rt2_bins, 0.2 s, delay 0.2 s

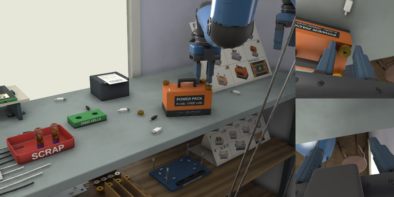R 351 -443 188, 0 0 -100, 0 -100 0, 94. L 413 -53 103, 0 1 -100, -43 -90 0, 34. Base. Camera -272 706 417, 75 -56 -36, -60 -80 0

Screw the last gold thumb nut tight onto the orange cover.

0 128 128 128 128 128 128 0 128 128 143 128 128 129 164 128 128 128
